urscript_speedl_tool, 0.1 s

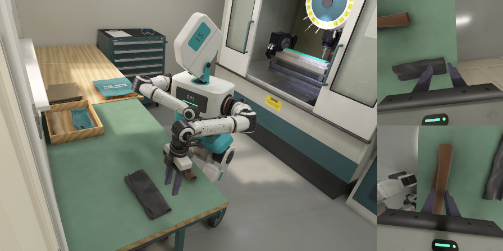R 24 806 1017, -14 99 -9, -85 -17 -49, 28. L -6 715 727, -10 100 -1, 51 4 -86, 50. Base. Camera 837, 4 51 86, 100 -8 0

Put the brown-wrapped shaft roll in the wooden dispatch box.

speedl(in_tool([-0.015, 0.025, -0.052, 0.00, 0.00, 0.00]), a=5) # right
rq_move(219) # right
speedl(in_tool([0.000, 0.000, 0.000, 0.00, 0.00, 0.00]), a=5) # left
rq_move(156) # left
set_base([0.000, 0.000, 0.00])
